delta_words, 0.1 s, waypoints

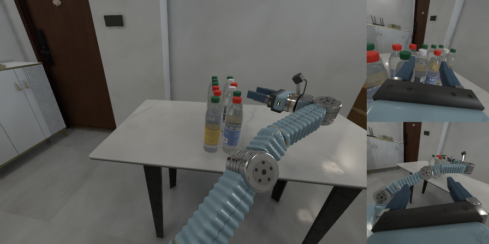R 301 203 31, -42 7 91, 83 -38 41, 94. L 287 201 636, -67 -3 74, 74 0 67, 63. Camera 422, 0 46 89, 100 0 0

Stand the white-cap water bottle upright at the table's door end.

R away 1 tipaway 0 L left 10 down 5 away 20 ccw 1
